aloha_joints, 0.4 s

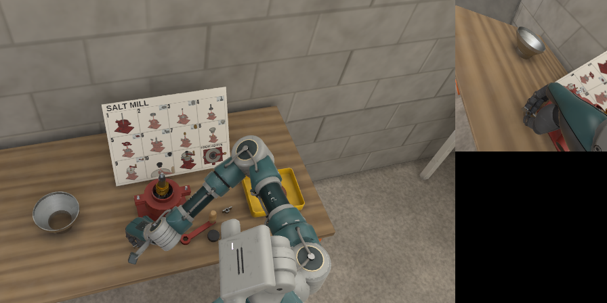R joints 88 23 -120 111 34 -63 101, 493 34 805, 0 -1 -100, 98 19 0, 8, tips 15 34 125, 23 59 126, 6 56 125, -10 41 57, -21 40 52. Torso joints 676. Base. Camera -87 302 2153, 42 -43 -80, -61 -78 10
[1.530, 0.396, -2.089, 1.929, 0.595, -1.106, 1.755, 0.09, 0.015, 0.034, 0.125, 0.023, 0.059, 0.126, 0.006, 0.056, 0.125, -0.010, 0.041, 0.057, -0.021, 0.040, 0.052, 0.676, 0.000, 0.000, 0.000]

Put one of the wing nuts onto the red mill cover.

[1.734, 0.487, -2.025, 1.959, 0.849, -1.099, 1.618, 0.00, 0.016, 0.045, 0.121, 0.022, 0.051, 0.123, 0.006, 0.051, 0.123, -0.011, 0.042, 0.056, -0.021, 0.040, 0.051, 0.674, 0.000, 0.000, 0.000]
